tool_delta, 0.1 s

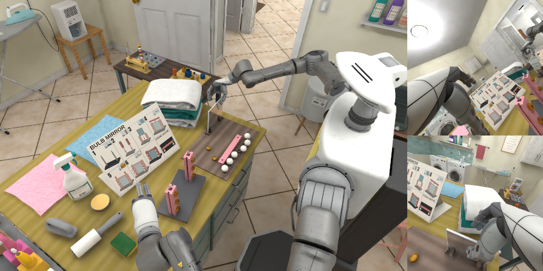R 61 914 1137, -19 93 -30, -85 0 53, 48, tips 13 18 134, 26 83 135, 7 83 135, -11 43 71. L -190 788 439, -23 77 60, 28 64 -71, 104, tips 9 10 133, 26 -112 135, 6 -113 135, -11 -43 71. Base. Camera 1120, 0 72 69, 100 1 0

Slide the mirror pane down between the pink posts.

R498500507500500500493t501502500i500495500m500497500r500500500 L500500500500500500500t500500500m500500500r500500500 B500500500
